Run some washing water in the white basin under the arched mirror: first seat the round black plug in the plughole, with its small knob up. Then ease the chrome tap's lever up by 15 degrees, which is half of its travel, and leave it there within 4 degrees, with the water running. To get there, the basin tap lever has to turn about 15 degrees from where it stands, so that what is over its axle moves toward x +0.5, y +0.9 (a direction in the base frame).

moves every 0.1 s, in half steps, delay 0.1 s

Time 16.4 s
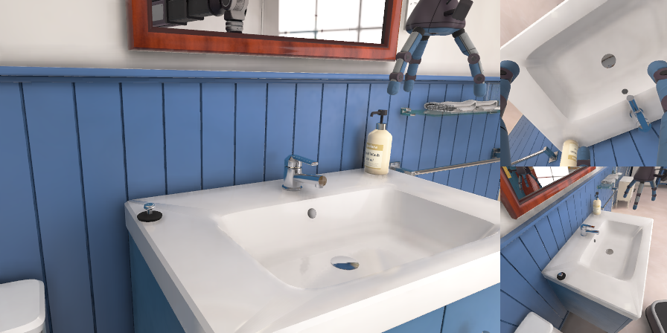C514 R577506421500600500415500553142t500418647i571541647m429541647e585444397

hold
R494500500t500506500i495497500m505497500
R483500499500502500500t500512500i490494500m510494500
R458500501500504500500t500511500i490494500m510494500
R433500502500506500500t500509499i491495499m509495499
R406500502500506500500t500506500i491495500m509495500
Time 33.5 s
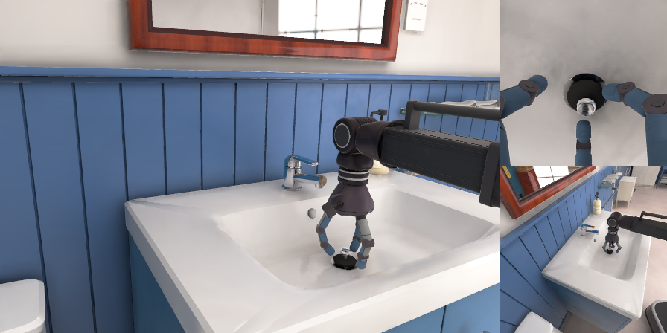C514 R552591432501600500469500595061t500448646i528516646m472516647e562530409

R500466500e500466500
R500450500e500454500
R500436500e500446500
R500432500e500444500
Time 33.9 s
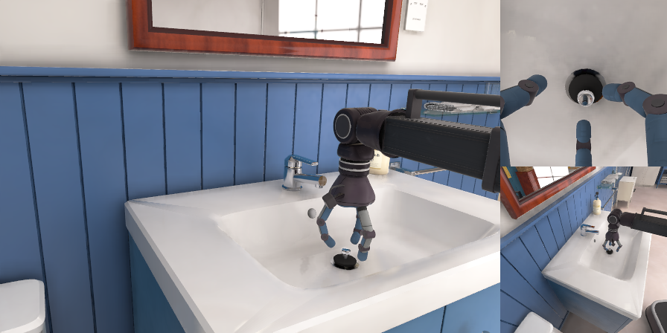C514 R552585432501600500469500595061t500448647i528516646m472516647e562525409

R500430500e500444500
R500430500e500444500
R502432499e500444500
R502430499e500444500
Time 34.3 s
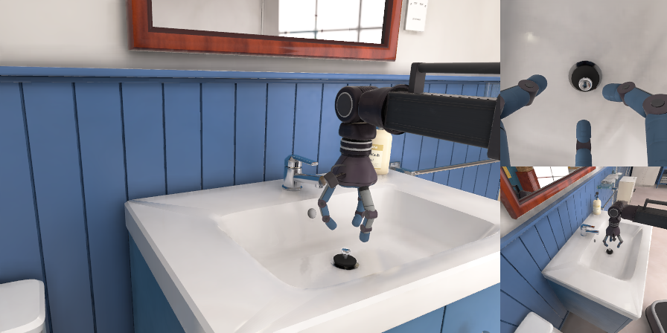C514 R552575432501600500469500595061t500448647i528516646m472516647e562515409

R502430499e500444500
R500430500e500444500
R500432500e500444500
R500430500e500444500
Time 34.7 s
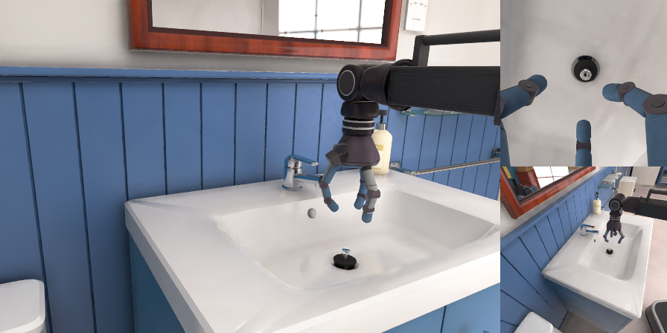C514 R553565432501600500469500595061t500448647i528516646m472516647e562505409

R500432500e500444500
R500438500e500444500
R500450500e500450500
R500466500e500468500
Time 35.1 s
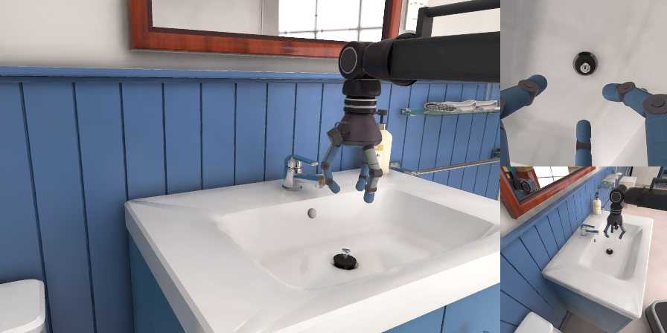C514 R553555432501600500469500595061t500448647i528516646m472516647e562495409

R500486500
hold
hold
R496502508
R492500515500498500500
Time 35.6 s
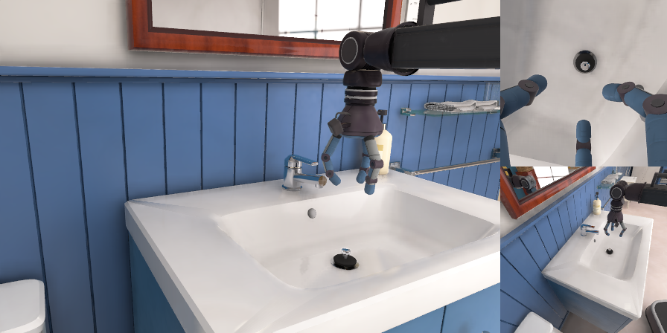C514 R552552432501600500469500595061t500448647i528516646m472516647e562491409

R483500531500494500500
R476500546500490500500
R468500561500488500500
R462500570500486500500
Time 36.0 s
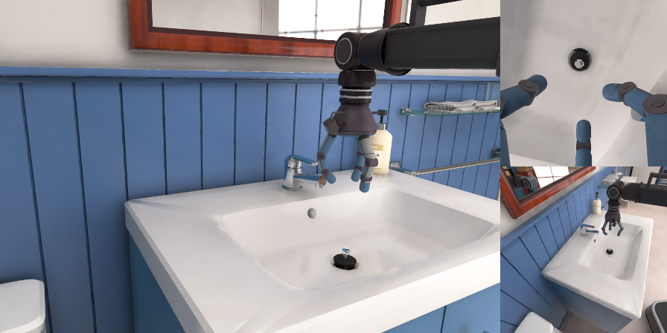C514 R551552435501600500467500595061t500448647i528516646m472516647e560491414

R460500575500486500500
R460498575501486502500
R464498569501486502500
R468500561501488502500
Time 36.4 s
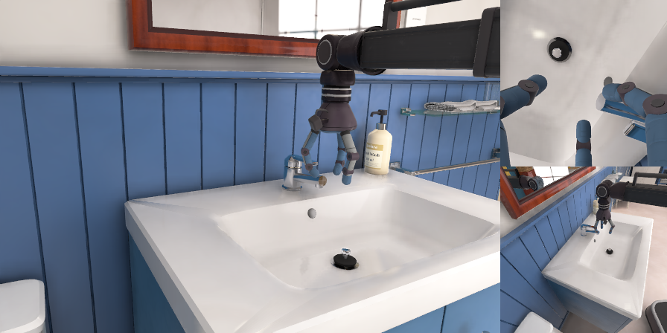C514 R544553449501600500459500591061t500448647i528516646m472516647e553491426

R477500546500490500500
R483500531
hold
R497498505
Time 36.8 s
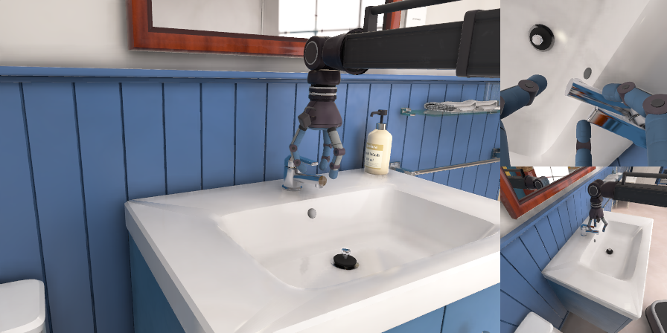C514 R539553458500600500453500588061t500448647i528516646m472516647e549491435

hold
hold
hold
R496500508
R492500513
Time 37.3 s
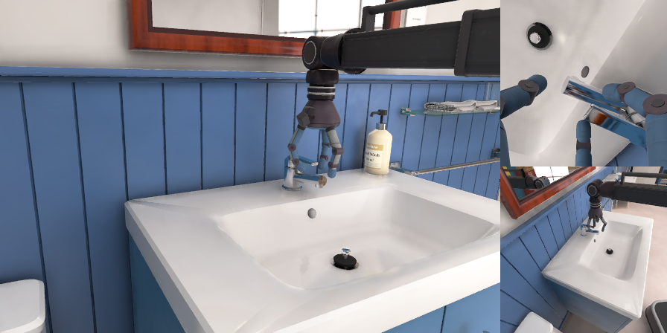C514 R539552459500600500453500588061t500448647i528516646m472516647e549491436

R489500518
R489500518
R494500513
hold
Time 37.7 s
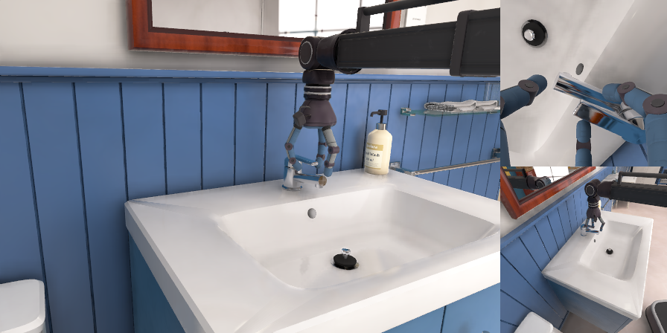C514 R537552462500600500453500588061t500448647i528516646m472516647e547491439

hold
hold
Ri491495500m509495500
Ri492495502m508495502
Ri492495502m509495501
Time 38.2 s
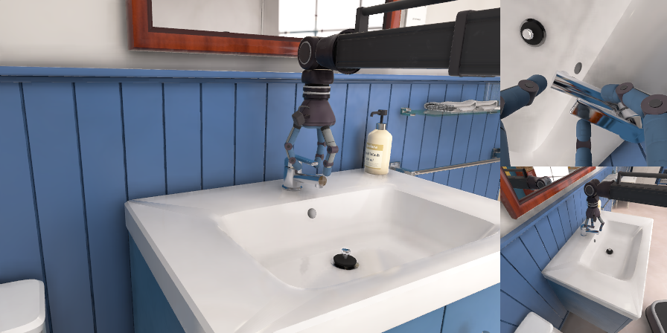C514 R537552462500600500453500588056t500448647i524514647m476514647e547491439

Ri490494500m510494499
Ri491495499m509495499
hold
hold
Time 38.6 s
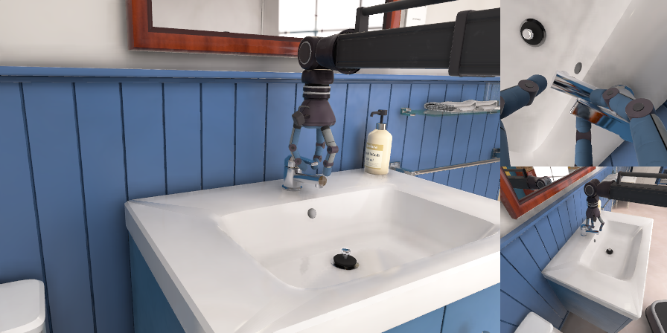C514 R537553462500600500453500588040t500448647i514508648m486508647e547491439

Ri495498498m502499499
Ri494497497m503498498
Ri493496496m503498497
Ri492496495m504498497
Ri491497495
Rm505499498
R502498499
R502490499e502490499
R502476499e502478499
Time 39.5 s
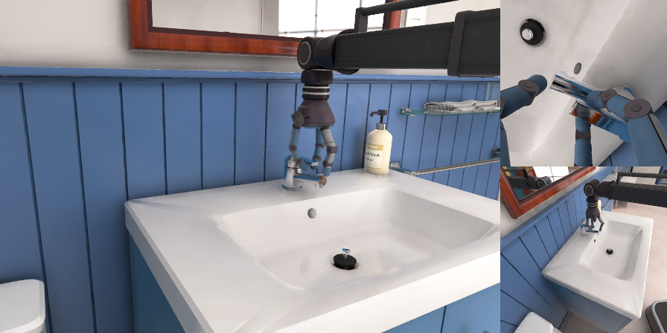C514 R536553462500600500453500588037t500448647i512506646m488506646e547491439

R502466499e502468499
R502468499i499500500m502500500e502470499
R503474497i497500499m503500499
Ri493499498m507499498
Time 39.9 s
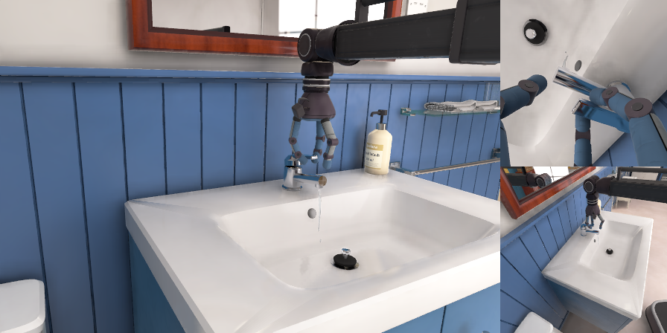C514 R536549462500600500453501588041t500448647i515507648m485507648e547487440

Ri487498495m511498496
Ri483497493m513497494
R500500500i479496490m516496492
hold
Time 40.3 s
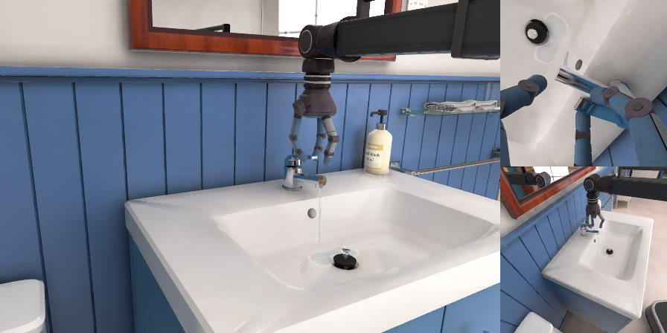C514 R537547462500600500453500588042t500448647i516508648m485507648e547485439

Ri494499497m504499498
Ri491499496m506499497
Ri487498494m509499496
Ri483497492m513498494
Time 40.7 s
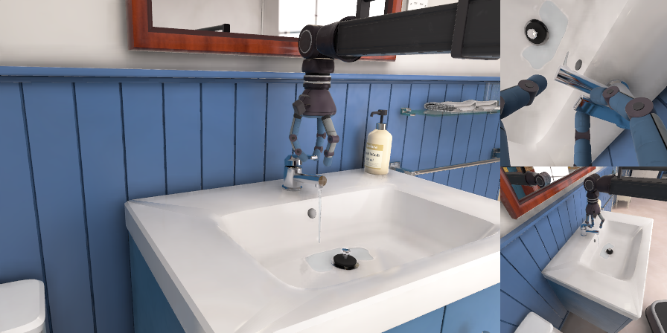C514 R537547462500600500453500588042t500448647i516508648m485507648e547485439

Ri480497491m516498493
R502494499i479498491m518498492
R502486499
R502482499
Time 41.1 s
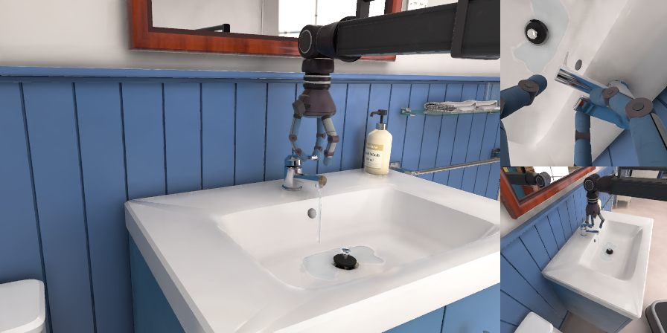C514 R537547462500600500453500588042t500448647i516507648m485507647e547485439

Re501496502
Re500504500
R501502502e500510500
Re500508500
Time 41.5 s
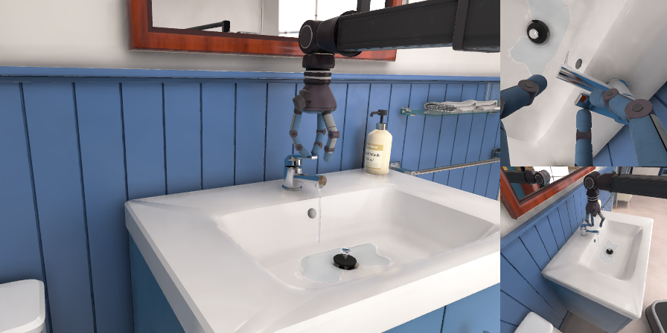C514 R537544462500600500453500588040t500448647i514508647m487508647e547483439

hold
Ri497498499m502499500
Ri496497498m503498499
Ri494496497m505497499
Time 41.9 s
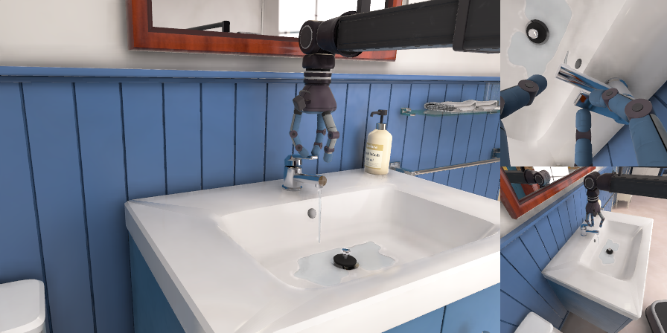C514 R537545462500600500453500588040t500448647i514508647m487507647e547483439

Ri491495497m506497499
Ri489496496
Ri487496495m507499498
hold
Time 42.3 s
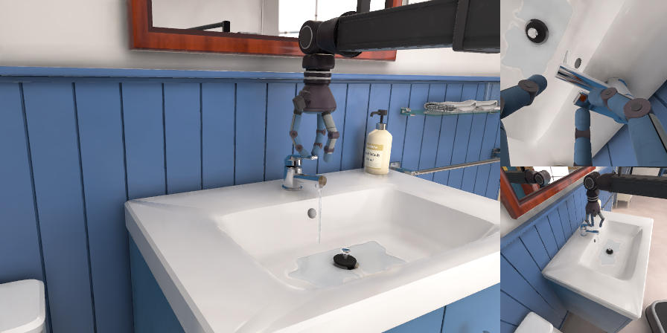C514 R536545462500600500453500588039t500448647i514507648m487506648e547483440

hold
hold
hold
hold
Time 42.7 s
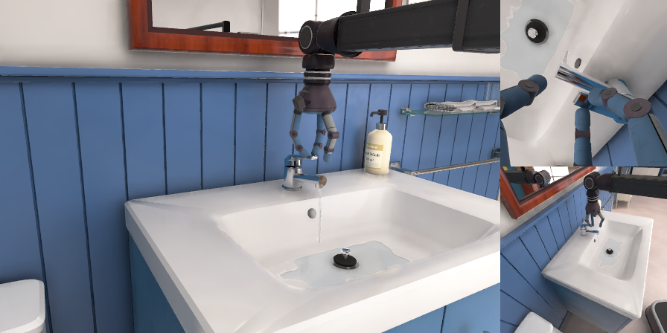C514 R536545462500600500453500588039t500448647i514507648m487506648e547483439

hold
hold
hold
hold
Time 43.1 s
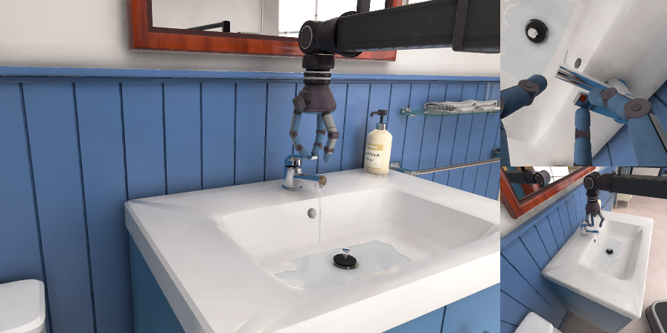C514 R536545462500600500453500588039t500448647i514507648m487506648e547483439

hold
hold
hold
hold
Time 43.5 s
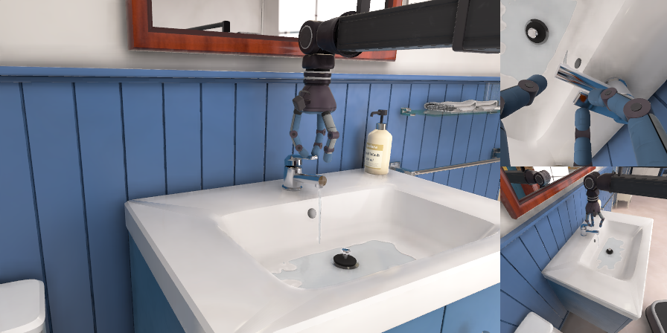C514 R536545462500600500453500588039t500448647i514507648m487506648e547483439

hold
hold
hold
hold
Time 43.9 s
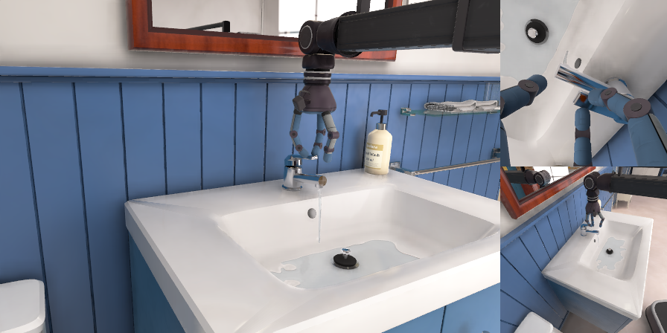C514 R536545462500600500453500588039t500448647i514507648m487506648e547483439

hold
hold
hold
hold
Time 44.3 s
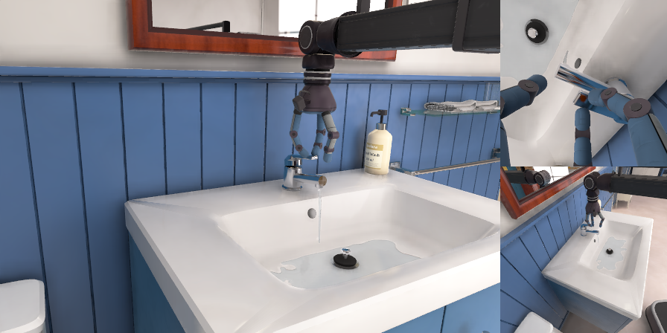C514 R536545462500600500453500588039t500448647i514507648m487506648e547483439

hold
hold
hold
hold
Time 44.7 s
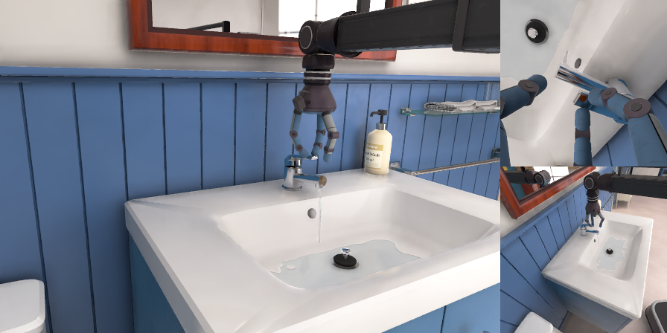C514 R536545462500600500453500588039t500448647i514507648m487506648e547483439

hold
hold
hold
hold
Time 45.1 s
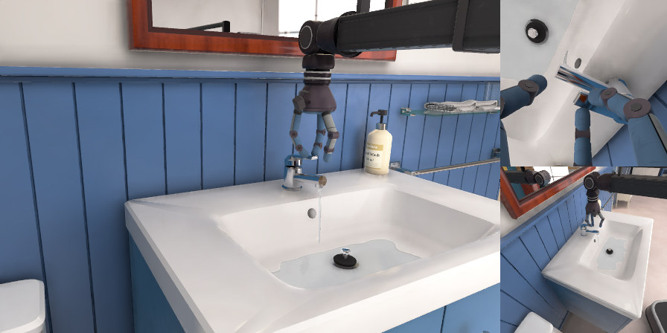C514 R536545462500600500453500588039t500448647i514507648m487506648e547483439

hold
hold
hold
hold
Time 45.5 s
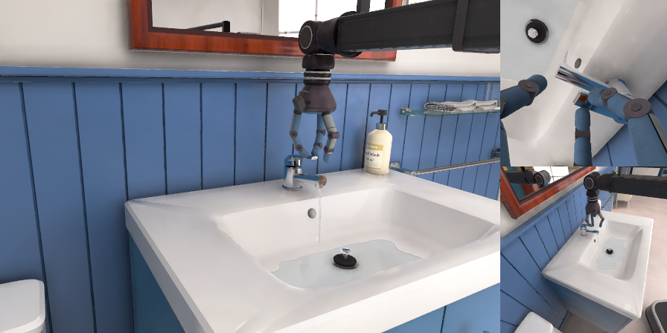C514 R536545462500600500453500588039t500448647i514507648m487506648e547483439

hold
hold
hold
hold
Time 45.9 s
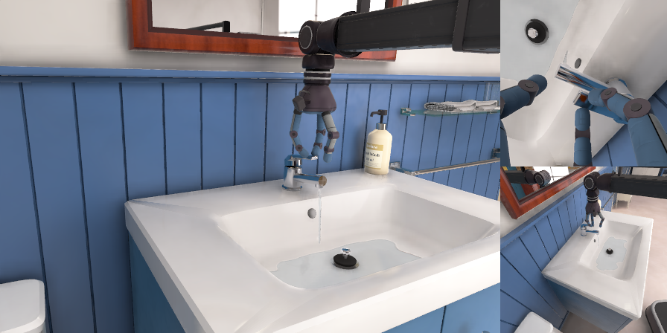C514 R536545462500600500453500588039t500448647i514507648m487506648e547483439

hold
hold
hold
hold
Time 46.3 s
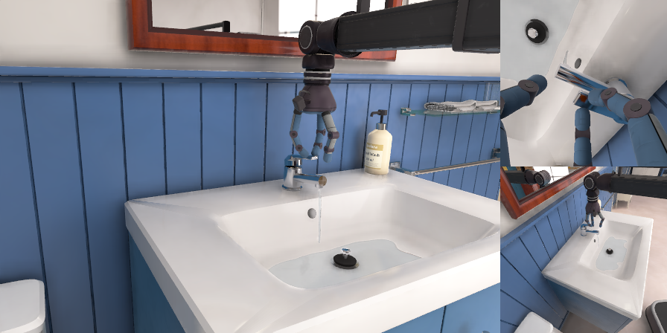C514 R536545462500600500453500588039t500448647i514506648m487506648e547483440

hold
hold
hold
hold
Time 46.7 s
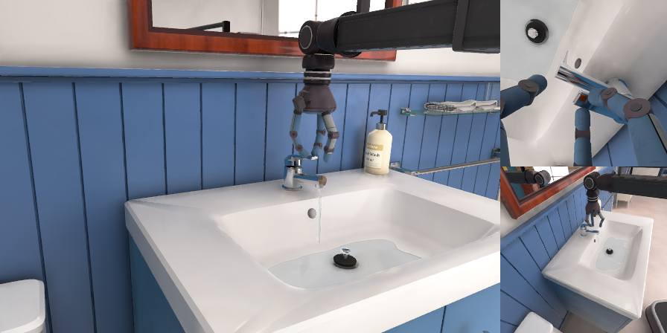C514 R536545462500600500453500588039t500448647i514506648m487506648e547483440

hold
Ri510506500m491505500
Ri508505499m492505499
Ri508504499m492504499
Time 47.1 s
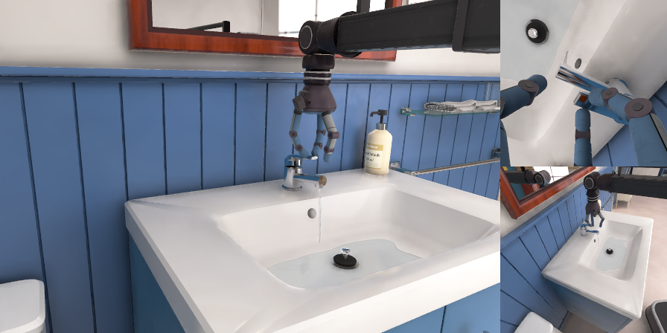C514 R537545462500600500453500588042t500448647i516508647m485508647e547483439

R499506498i509505500m490506500
Ri505503500m494504500
Ri502502500
R500500500m500501500
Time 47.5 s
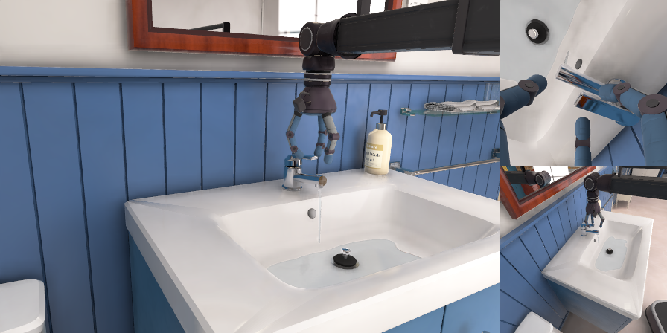C514 R537546462500600500453500588057t500448647i525513647m475513647e547484439

Ri499501500
hold
hold
hold
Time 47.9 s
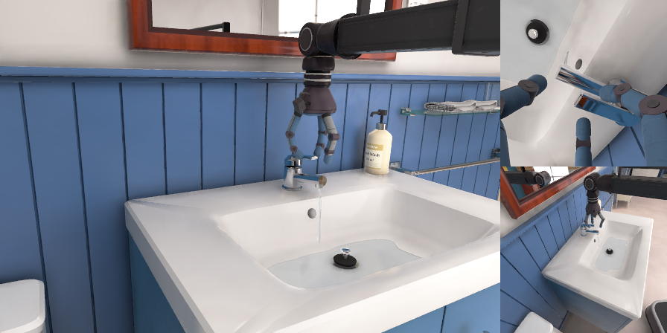C514 R537546462500600500453500588057t500448647i524514647m475514647e547484439

hold
R500504500
R500516500e500516500
R500532500e500532500
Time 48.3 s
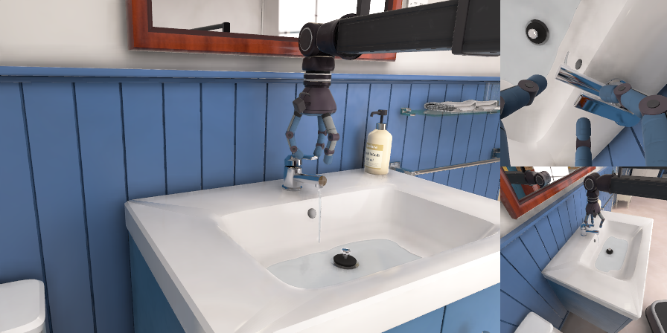C514 R537546462500600500453500588057t500448647i524514647m475514647e547484439

R500540500e500542500
R500536500e500536500
hold
hold
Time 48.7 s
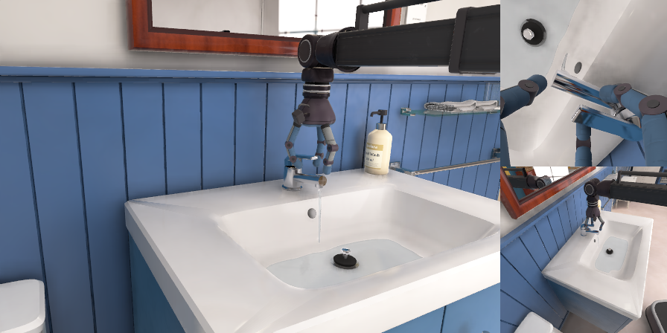C514 R537552462500600500453500588057t500448647i524514647m475514647e547490439

hold
hold
hold
Ri494496500m506496500
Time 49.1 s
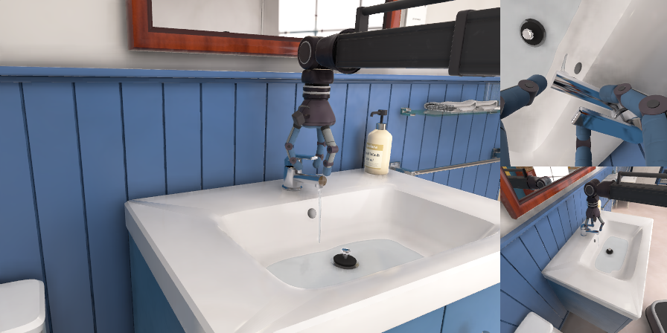C514 R537552462500600500453500588057t500448647i524514647m475514647e547491439

Ri492495502m508496502
Ri492495501m509495501
Ri490494499m510494499
Ri488493497m512493497
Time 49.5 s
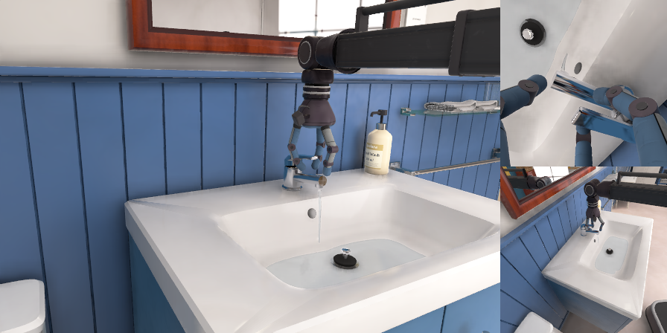C514 R537552462500600500453500588045t500448647i517510648m483510648e547491439

Ri488493496m511493496
Rm508496497
hold
Rm503499499
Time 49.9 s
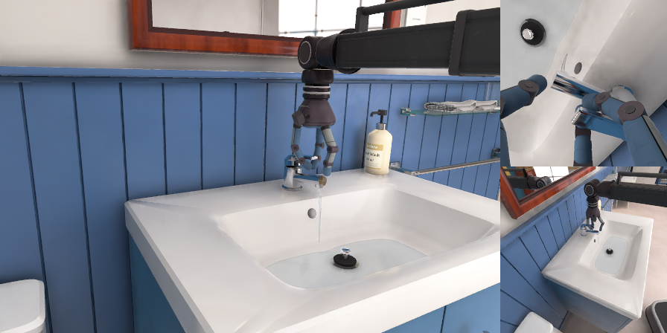C514 R537552462500600500453500588028t500448647i506503645m493503645e547491439

hold
hold
hold
hold
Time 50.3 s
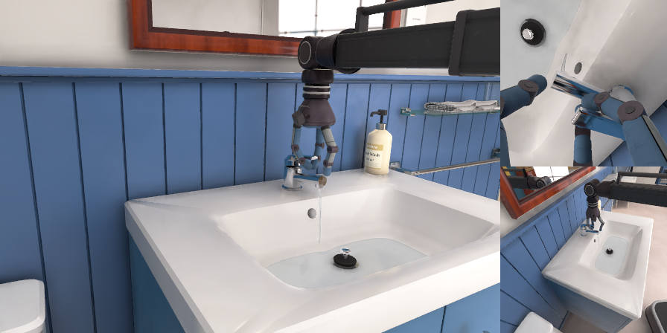C514 R537552462500600500453500588028t500448647i506503645m493503645e547491439

hold
hold
hold
hold
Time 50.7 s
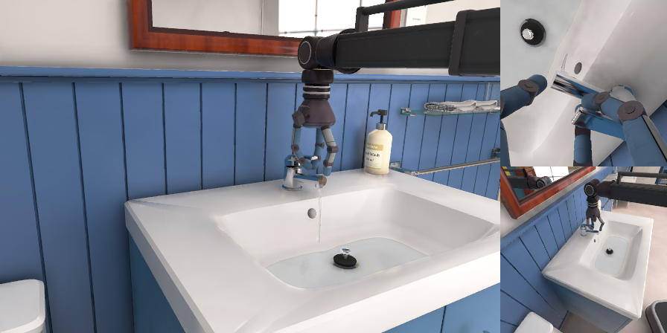C514 R537552462500600500453500588028t500448647i506503645m493503645e547491439

hold
hold
hold
R500492500e500492500
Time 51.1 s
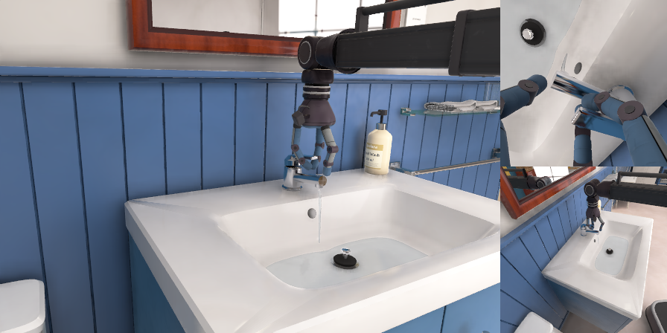C514 R537552462500600500453500588028t500448647i506503645m493503645e547491439

R500484500e500484500
R500480500e500480500
Ri495500498m504499498
R502492499i490499495m509499495
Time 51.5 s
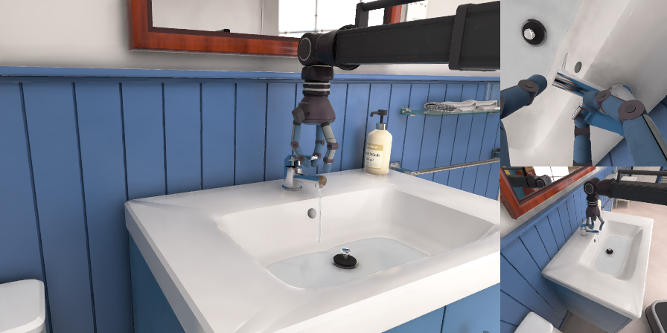C514 R536550462500600500453500588031t500448647i509503646m491503646e547489439

Ri485498492m513498493
Ri481497489m517497490
Ri480497488m520496488
Ri479498488m520497488
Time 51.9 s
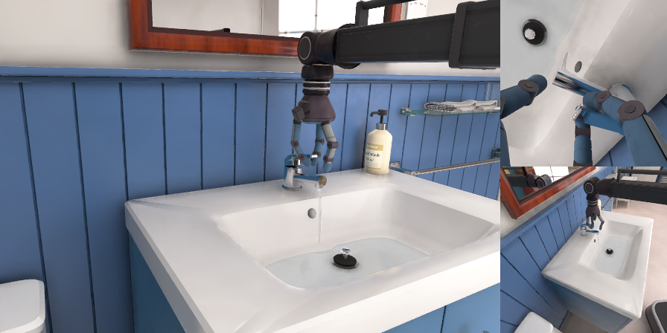C514 R536550462500600500453500588030t500448647i508503646m493503645e547488439

Ri479499488
hold
hold
hold
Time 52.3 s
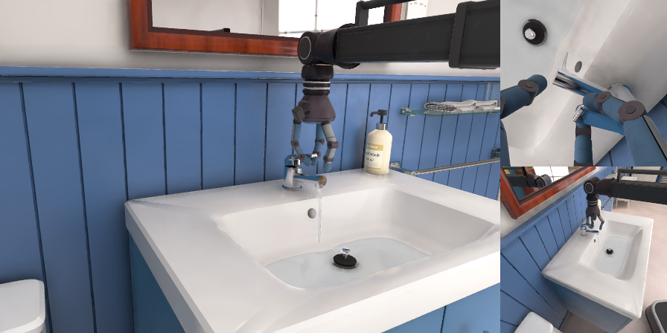C514 R537550462500600500453500588029t500448647i507504645m494503645e547488439

hold
hold
hold
hold
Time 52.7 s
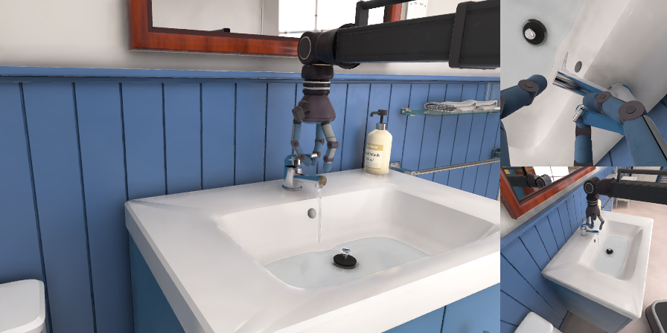C514 R537550462500600500453500588029t500448647i507504645m494503645e547488439

hold
R502494499
R502490499
R502488499
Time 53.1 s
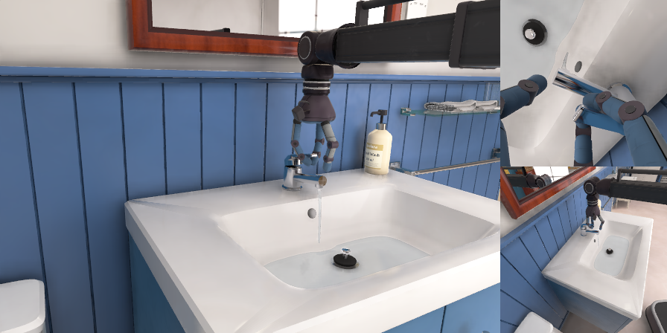C514 R537550462500600500453500588029t500448647i507504645m494503645e547488439

R502484499
hold
hold
hold
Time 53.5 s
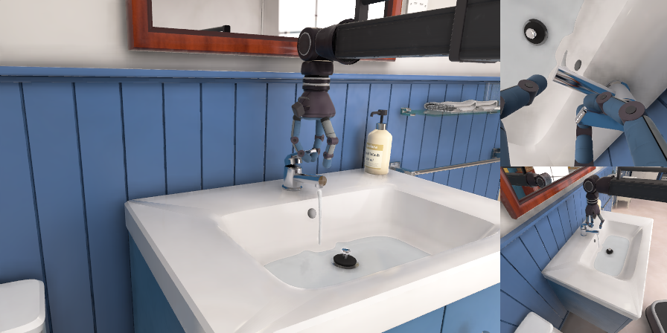C514 R536548463500600500453501588029t500448647i507505645m494504645e547486440

hold
hold
hold
hold
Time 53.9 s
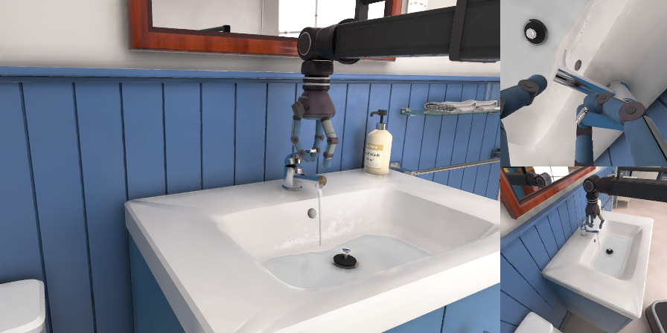C514 R536548463500600500453501588029t500448647i507505645m494504645e547486440

hold
hold
hold
hold
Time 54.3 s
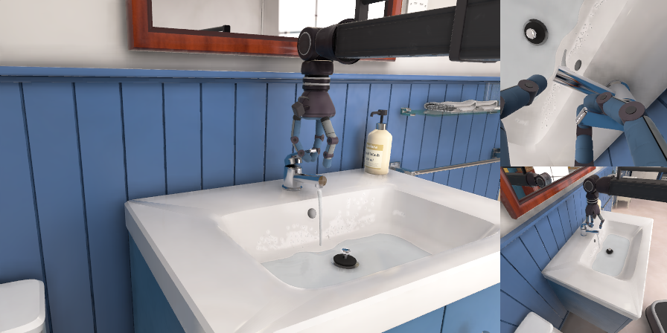C514 R536548463500600500453501588029t500448647i507505645m494504645e547486440

hold
hold
hold
hold
